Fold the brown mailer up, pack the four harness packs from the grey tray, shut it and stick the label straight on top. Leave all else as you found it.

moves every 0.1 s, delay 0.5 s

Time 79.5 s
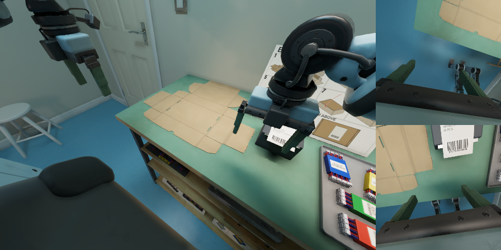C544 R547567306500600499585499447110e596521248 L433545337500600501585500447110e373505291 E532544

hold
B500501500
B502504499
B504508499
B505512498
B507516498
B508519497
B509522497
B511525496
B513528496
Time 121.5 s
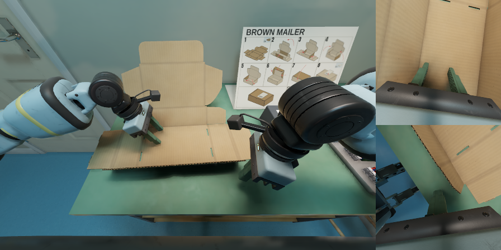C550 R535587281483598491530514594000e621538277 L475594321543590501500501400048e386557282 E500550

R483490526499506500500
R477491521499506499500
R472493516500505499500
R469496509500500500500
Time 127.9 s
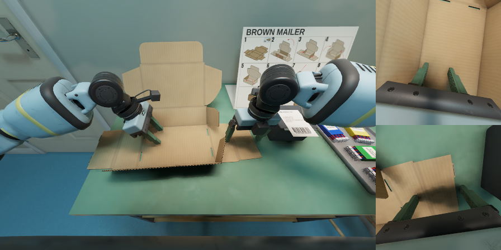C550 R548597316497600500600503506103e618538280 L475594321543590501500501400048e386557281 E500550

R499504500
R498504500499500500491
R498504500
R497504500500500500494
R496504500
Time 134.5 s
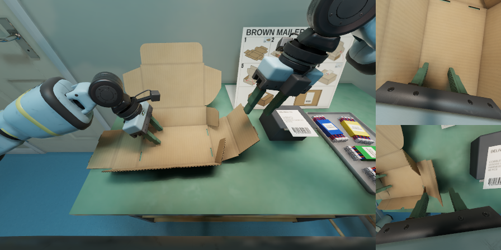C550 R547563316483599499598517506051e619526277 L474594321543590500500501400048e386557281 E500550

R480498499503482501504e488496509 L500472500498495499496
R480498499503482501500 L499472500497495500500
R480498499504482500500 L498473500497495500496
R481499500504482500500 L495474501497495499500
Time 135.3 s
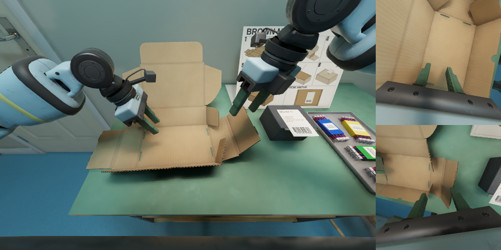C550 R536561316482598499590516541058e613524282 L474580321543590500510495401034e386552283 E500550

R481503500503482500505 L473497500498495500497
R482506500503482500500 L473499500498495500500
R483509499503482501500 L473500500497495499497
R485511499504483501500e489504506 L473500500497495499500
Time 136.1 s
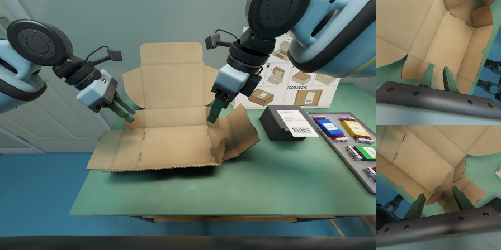C550 R519563315481598500555511583068e601526290 L457569321546589500526487404021e377546275 E500550

R485513499504483500505 L484510517497494500497
R484517499503482501500 L490512521497494500500e504501505
R485523499503483501500 L495513523497495500500e507501509
R489536500503488500500 L497512524498495500500
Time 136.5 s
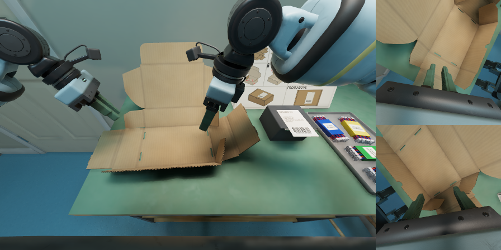C550 R512568315480598499530507595073e596528292 L445569322547588501533483407013e371546268 E500550

R494545500502493500500e497522502 L498513524498495500497
R498540500e501519500 L499513524498495499500
R500529500500499501503e502514499 L499513524498495499495
R500521500500500500500 L498513524498495500500
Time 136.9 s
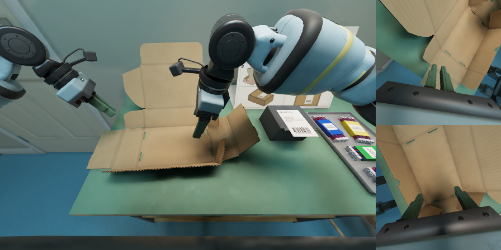C550 R505576314479598499501501600078e590534296 L439574331548588500542478412010e372547269 E500550

R500517501 L498512522499495500500
R500510501 L499508513
L500503504500499500500
hold
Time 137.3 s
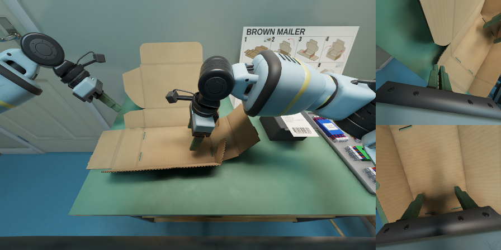C550 R503592314479598499494500600078e589541296 L438579340549587501547474416000e375549273 E500550

hold
hold
hold
L505508497500508498500
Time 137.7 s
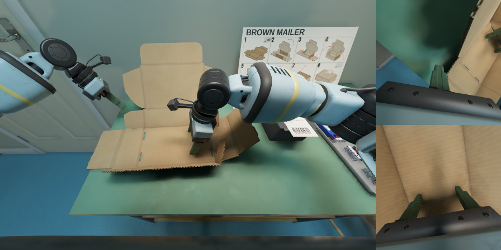C550 R503597314479598499494500600081e589545296 L438583348549587502551473419000e380551278 E500550

L511516494500516497500
L514519493501518496500
L513516491501516497500
L507505486501505500500
L502493482501491502500
L500489482501485503500
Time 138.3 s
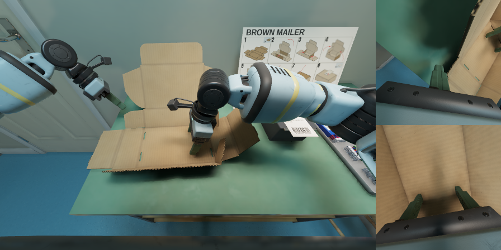C550 R503597315479598499494500600081e589545296 L439586347550586497544472415000e382553279 E500550

L502491484500484503500
L506492486500484502500e485491486
L508492486501484502500
L512491485501484503500
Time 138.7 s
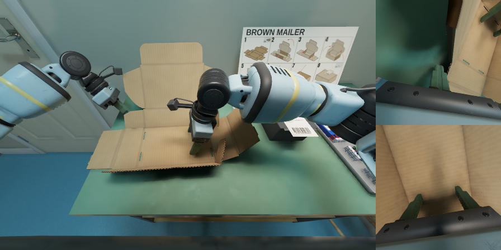C550 R503597314479598499494500600081e589545296 L443590342551586492532473409000e380555276 E500550

L516490486500484504500
L520492488498484504500
L523493491498485504500
L527496495499489507500
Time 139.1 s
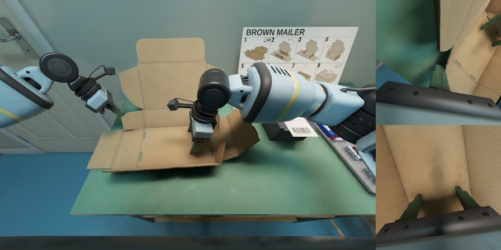C550 R503597314479598499494500600081e589544296 L445586335548588505554475420000e373551270 E500550

L530499499499494510500
L531503504500500512500
L525506508501504511500
L502501502500502501500
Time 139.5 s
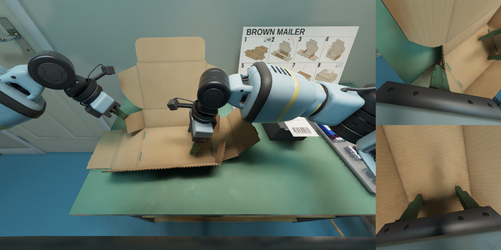C550 R503597314479598499494500600081e589544296 L451582329541590515571479433000e373549270 E500550

L476494495499498490500e472501476
L462488495499501486500
L464484499500506489500
L477477492499510496500
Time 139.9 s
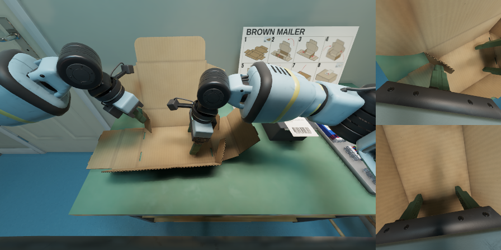C550 R503597314479598499494500600081e589544296 L463582329526595518580489441000e383547281 E500550

L491472478498511502500
L497480463498511504500
L497493452498510505500
L497498447498510505500e487492483
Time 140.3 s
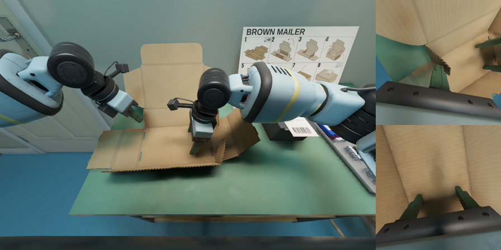C550 R503597314479598499494500600081e589544296 L457580328534593517578483439000e377547276 E500550

L497498447497510505500
L497499446497510506500
L497500447497510505500
L497504447495512505500
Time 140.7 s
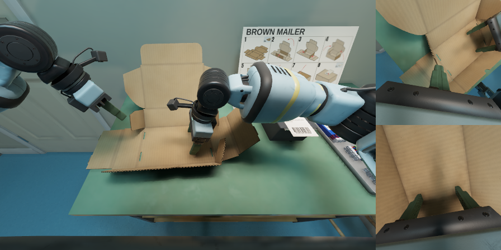C550 R503597314479598499494500600081e589544296 L450570318537592510567481429000e371544269 E500550

L498511452492513506500
L499528468491513506500e502507503
L500545484491512505500e504517506
L503552494494508503500e505522506
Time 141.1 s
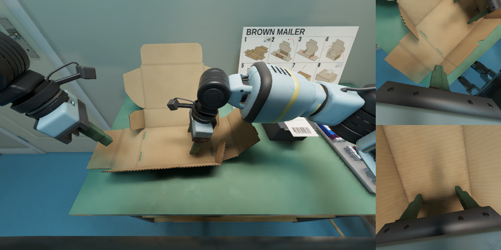C550 R503597314479598499494500600081e589544296 L449569295530595503557484420000e366541263 E500550

L506547501
L501523512504498500500
L494497524509495500500
L493485530507494501500
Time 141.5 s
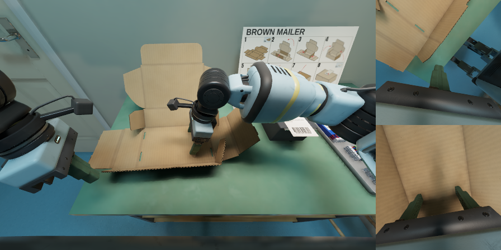C550 R503597314479598499494500600081e589544296 L448575276521597489543481412000e365542261 E500550

L498484531502494501500
L506485531500495500500
L513486528500495500500
L520488525499494501500
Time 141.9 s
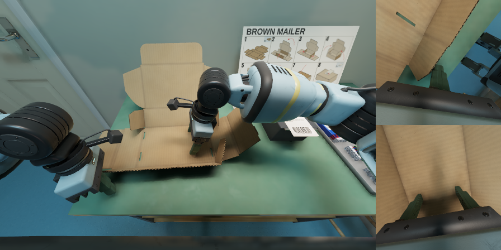C550 R503597314479598499494500600081e589544296 L449592278518597487540481410000e366549261 E500550

L525491521499494501500e523495528
L530495513499499500500e525496527
L533498505499505499500e526499525
L533503496499508499500
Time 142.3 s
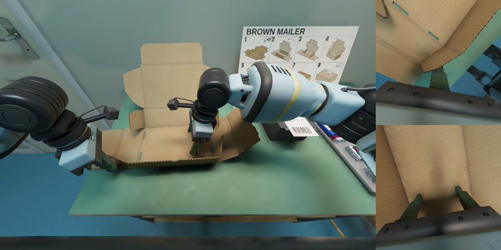C550 R503597314479598499494500600081e589544296 L449586289518598492546484413000e369548265 E500550

L530506490499509498500
L517505492
L505502497
hold
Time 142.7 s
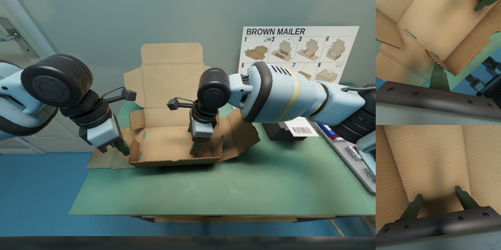C550 R503597314479598499494500600080e589544296 L459582298518598491552483416000e379546277 E500550

L500501500
hold
hold
hold
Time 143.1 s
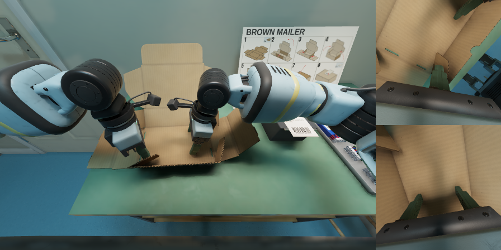C550 R503597314479598499494500600080e589544296 L471584295518598488542481411000e388548285 E500550

L484496507501496501500
L468492511501491502500
L462488506501491501500
L465484499501493501510
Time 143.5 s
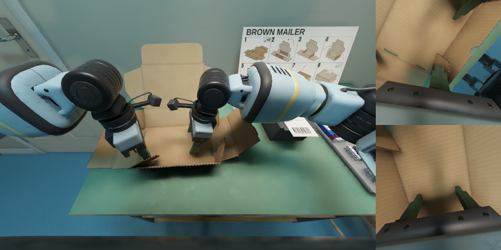C550 R503597314479598499494500600080e589544296 L471584295519598488542481411000e388548284 E500550

L475478500501491502507
L486475505500488502515
L489481510499485503500
L488490513499483503514e497490497
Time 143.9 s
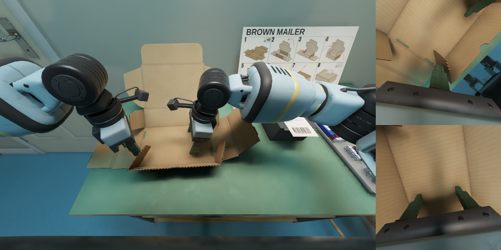C550 R503597314479598499494500600080e589544296 L462582298518598490550483415000e383547281 E500550

L486495515499482503500
L486497515499482503512
L486500514499483504500
L486503512499483504515
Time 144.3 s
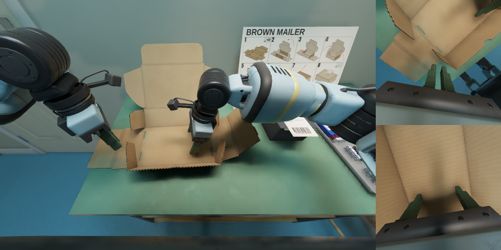C550 R503597315479598499494500600080e589545296 L452572299517598494563485424015e375542274 E500550

L487506509500482503500
L487509506500483503517
L487512503499483503500
L487515502499483503519
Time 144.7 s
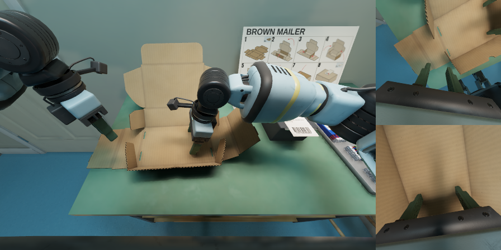C550 R503597314479598499494500600080e589544296 L446569305514599497581487444038e374539272 E500550

L488516500499483503500
L487517499499482503520
L487517499500482504500e493502491
L488516500500484503500e496500493
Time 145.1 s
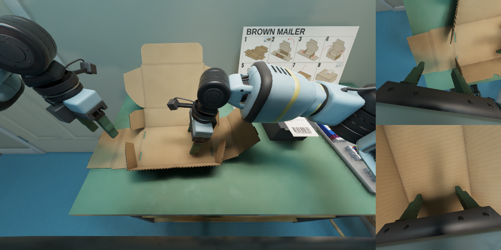C550 R503597314479598499494500600080e589544296 L440572308510600499594491467069e372539270 E500550

L494509500500491502500
hold
hold
L500500501
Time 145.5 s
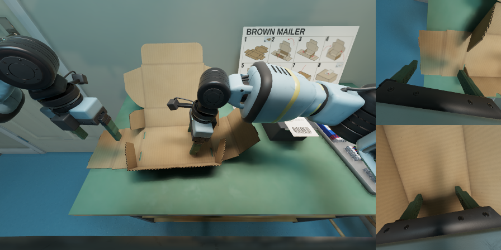C550 R503597314479598499494500600080e589544296 L435580308505600500600495494103e370542267 E500550

L500502501
L499515501
L499528501
L499526500
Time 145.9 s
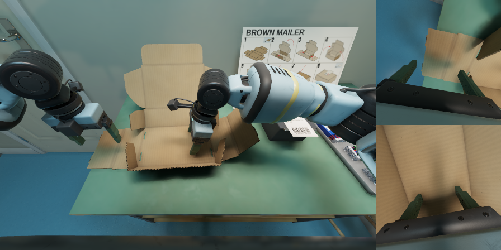C550 R503597315479598499494500600080e589545296 L432584308503600500600497506103e368542265 E500550

L500517500
L500513500
L500512501
L500507500
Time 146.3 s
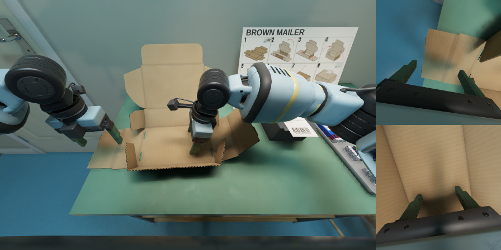C550 R503597315479598499494500600080e589545296 L432588309503600500600497506103e368544265 E500550

hold
L500503500
hold
L500503500499500500496
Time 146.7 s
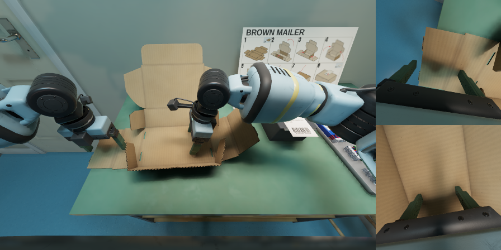C550 R503597315479598499494500600080e589545296 L432596309503600500600497505103e368547264 E500550

L501503500
L502503501500500501491
L502503501
L502503501499500502495
L503504501
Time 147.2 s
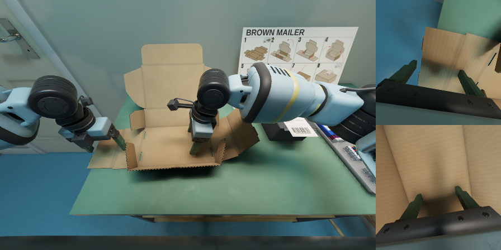C550 R503597315479598499494500600080e589545296 L432596309504600501600496505103e368548264 E500550

L503504501500500502496
L503501501500500507500
L503498501499500512495
L504497501499500515500
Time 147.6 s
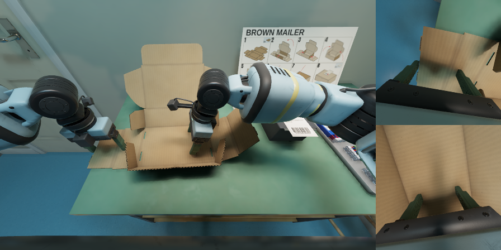C550 R503597315479598499494500600080e589545296 L433596309504600501600496505092e368548264 E500550

L504497501499500515500e518493523
L504497501499500515500e521488524
L504497500499500515504e521484522
L505498500499500515500e522483521
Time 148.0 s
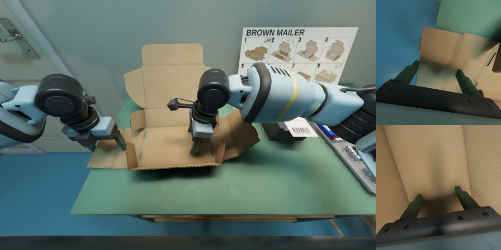C550 R503597315480598499494500600080e589545296 L433595309497600500600503505091e370548267 E500550

L505497501499500513500e520482518
L506494501500500501500e507482505
L508491501500500488500e489486490
L509489501501501482500e482491483
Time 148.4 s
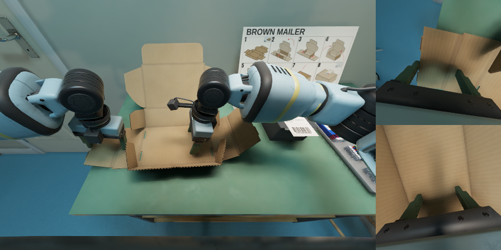C550 R503597315480598499494500600080e589544296 L434592309472596499596528506088e379542278 E500550

L510490501501501481500
L511491501501500481500
L511493500501500481490
L511494500501500481500
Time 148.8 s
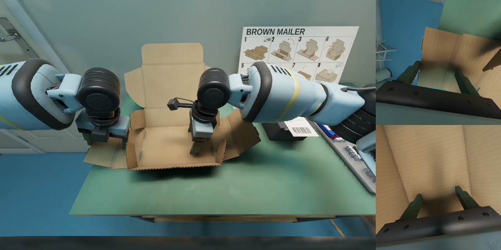C550 R503597314480598499494500600081e589544296 L435589309466594498594534506086e383535281 E500550

L510495501501500482470
L504496501500500487500
L498495500500500493468
L495496500500500496500
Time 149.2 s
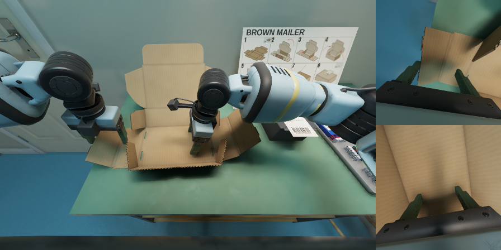C550 R503597315480598499494500600080e589545296 L439584309494600500600506505085e374535273 E500550

L495496500500500496467
L496497500500500497500
L497497500500500498500
L497499500
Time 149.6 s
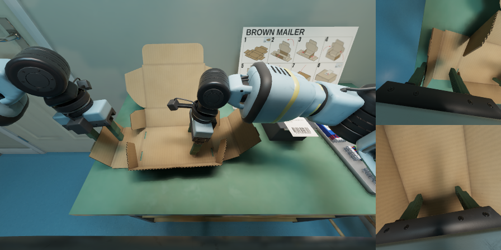C550 R503597314480598499494500600080e589544296 L440582309512599500599488505049e370536268 E500550

L497501500
L498501500
hold
L500500501500500500492
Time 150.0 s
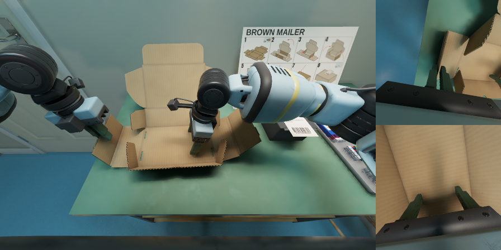C550 R503597314480598499494500600080e589544296 L438580309517599501598483505008e367537264 E500550

hold
hold
hold
hold
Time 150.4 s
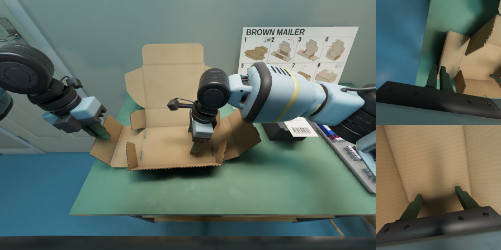C550 R503597314480598499494500600080e589544296 L437580309517598501598483505008e367537263 E500550

hold
L505488501500500505505
L513475501499500510500
Re500502500 L520472502499500512500e527477531
L524476502500500513500
